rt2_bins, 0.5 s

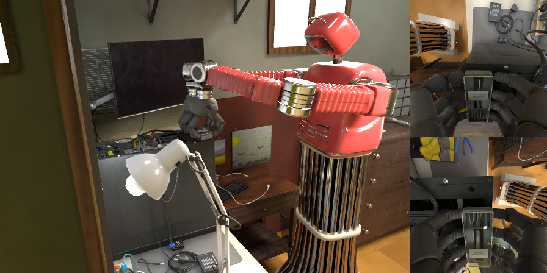R 596 -31 391, 0 0 -100, -99 -17 0, 40, tips 18 -29 131, 18 27 130, -18 27 129, -18 -29 130. L 585 40 399, 2 -9 -100, 99 16 0, 48, tips 18 32 132, 18 -32 132, -18 -32 132, -18 32 132. Camera 841 1113 758, -22 -92 -31, -97 24 -3

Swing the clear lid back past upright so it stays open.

0 128 128 128 128 128 128 204 128 128 128 128 128 128 128 128 128 128 128 128 128 128 128 128 128 128 192 128 122 127 128 139 124 128 139 124 128 117 124
